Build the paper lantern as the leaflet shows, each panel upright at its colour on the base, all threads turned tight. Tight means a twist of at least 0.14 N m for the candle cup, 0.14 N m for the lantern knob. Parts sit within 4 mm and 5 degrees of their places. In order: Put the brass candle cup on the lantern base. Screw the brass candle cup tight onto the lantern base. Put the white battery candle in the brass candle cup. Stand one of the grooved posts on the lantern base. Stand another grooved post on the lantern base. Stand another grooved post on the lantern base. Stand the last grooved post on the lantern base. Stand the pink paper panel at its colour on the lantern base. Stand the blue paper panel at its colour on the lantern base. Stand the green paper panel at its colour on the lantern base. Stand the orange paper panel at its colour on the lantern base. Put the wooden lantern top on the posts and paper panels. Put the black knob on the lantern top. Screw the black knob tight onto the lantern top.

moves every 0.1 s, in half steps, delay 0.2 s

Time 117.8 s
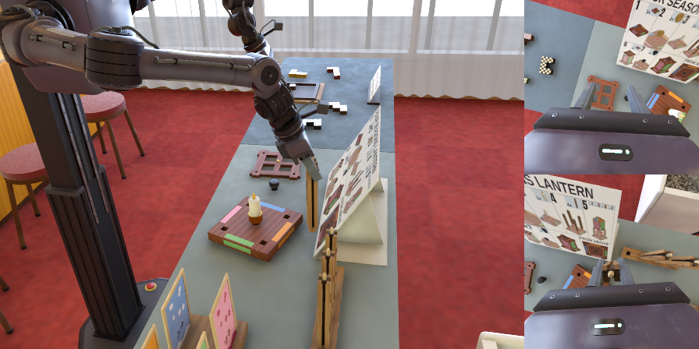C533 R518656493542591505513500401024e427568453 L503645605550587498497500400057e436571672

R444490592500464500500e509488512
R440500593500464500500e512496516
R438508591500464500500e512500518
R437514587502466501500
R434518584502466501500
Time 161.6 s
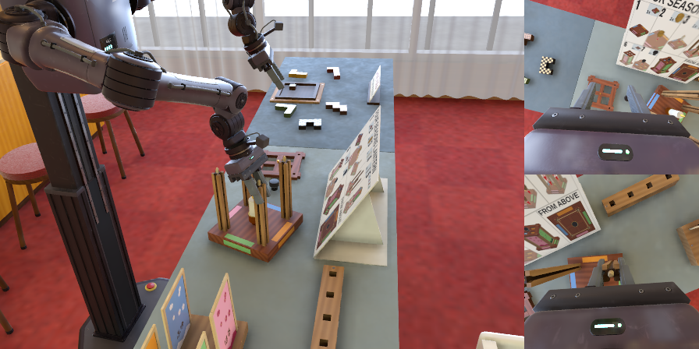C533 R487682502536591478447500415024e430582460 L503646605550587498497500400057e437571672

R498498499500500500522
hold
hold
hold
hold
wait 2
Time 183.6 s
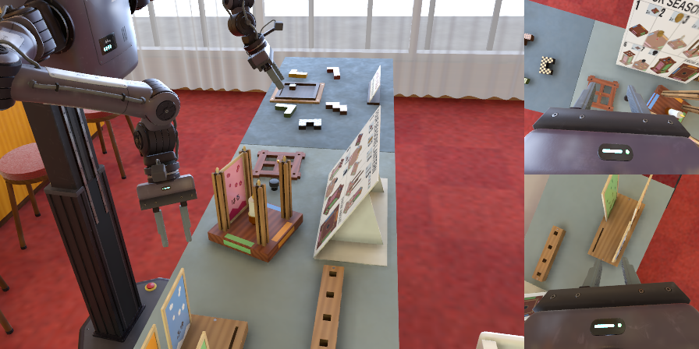C533 R443662438511590458403500475036e386564427 L503645604550587498497500400057e437571672

R489520480500534500500
R488522482500536500500
R490522486500532500500
R493520489500524500500
R494516491500516500500
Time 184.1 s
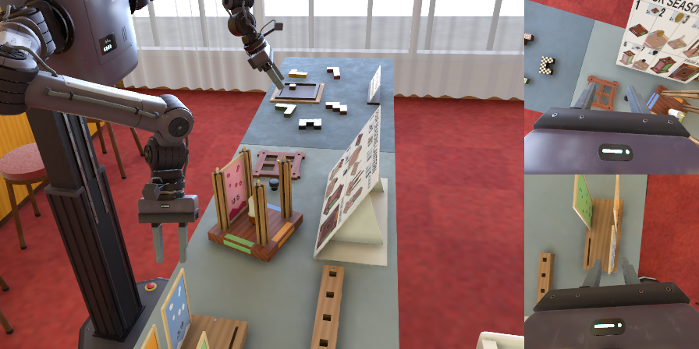C533 R440668432496590456400500509036e391566428 L503645604550587498497500400057e437571672

R495510495
R496504499500502500500
hold
hold
hold
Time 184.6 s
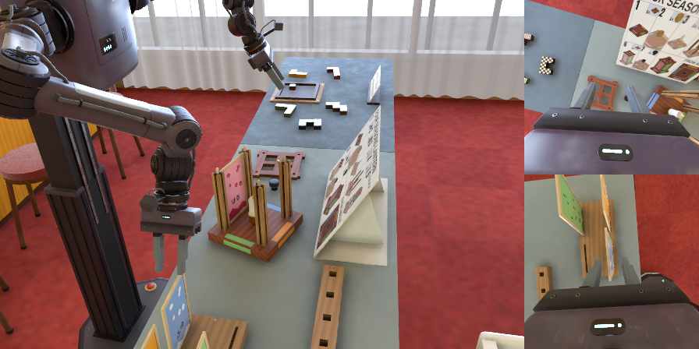C533 R440672430490590457402500522036e394568429 L503645604550587498497500400057e437571672

hold
hold
R499498502
hold
hold
R498500500
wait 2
R497510495
R497522488
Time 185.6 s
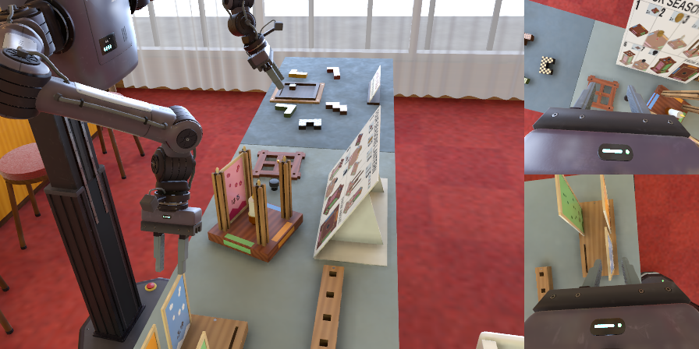C533 R440672430490590457402500522036e394568429 L503645605550587498497500400057e437571672

R496532484
R494538483e512510505
R493538481
R494532485500498498500
R496522491
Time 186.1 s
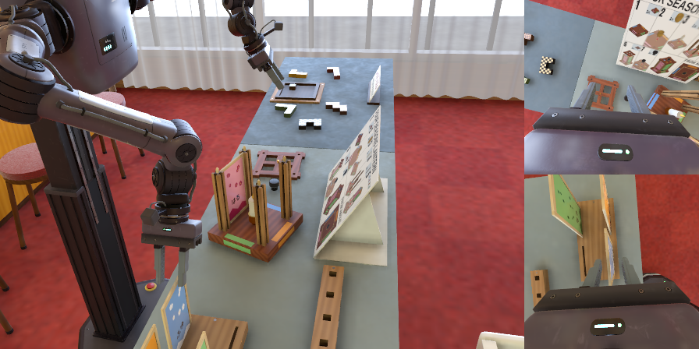C533 R439679427490590457402500522036e395570430 L503645604550587498497500400057e437571672

R496512493
Re498512500
hold
hold
R498498500500500500464
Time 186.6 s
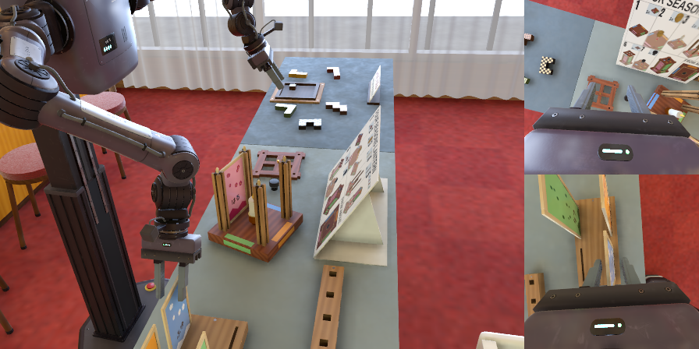C533 R439685424491590457402500521036e395573429 L503645604550587498497500400057e437571672

hold
hold
hold
hold
hold
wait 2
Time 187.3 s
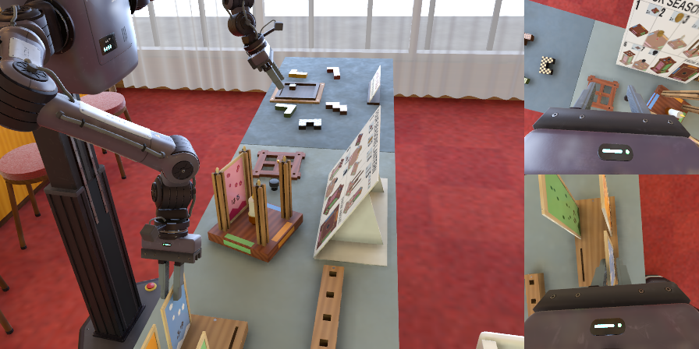C533 R439685424491590457402500521009e394573429 L503645604550587498497500400057e437571672

hold
hold
R498490500
R498478500
R498460500
R499446502
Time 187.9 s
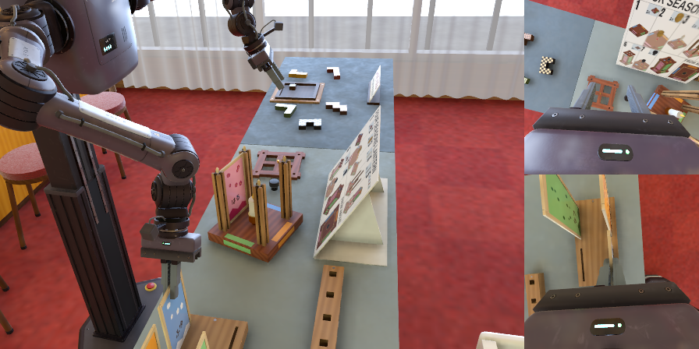C533 R439683424491590457402500521004e394573429 L503645604550587498497500400057e437571672

R509438512500496500500
R521438526500488500500
R538442546500480500500e527476510
R549448566498472500500e548470519
R556450577498468500500e562464528
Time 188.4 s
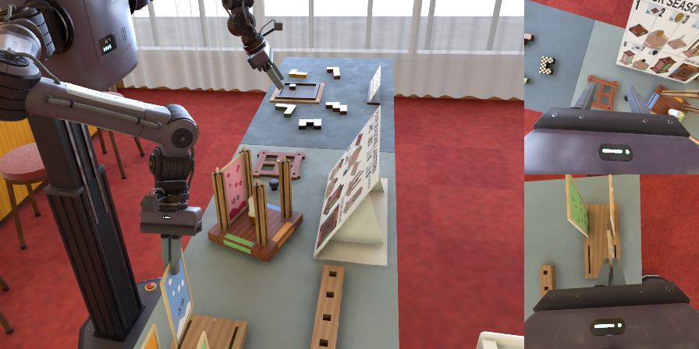C533 R442669428494590457401501515004e391568428 L502645604550587498497500400057e437571672

R555450583500470500500e564450536
R549448585500472500500e564444542
R545446584500472500500e559442548
R541446585500472500500e554438553
R537444586500474500500e546440555
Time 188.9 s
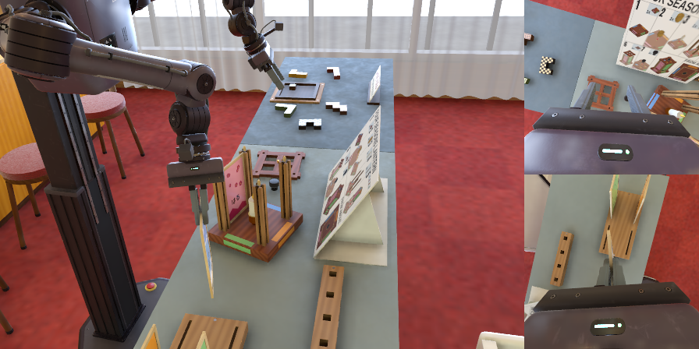C533 R457655450506590456401500487004e405557436 L503645605550587498497500400057e437571672

R533442585500474500500e539440559
R531440585502474500500e531442558
R527440586502474500500e523440562
R525442587500474500500e520440567
R523442587500474500500e514438575
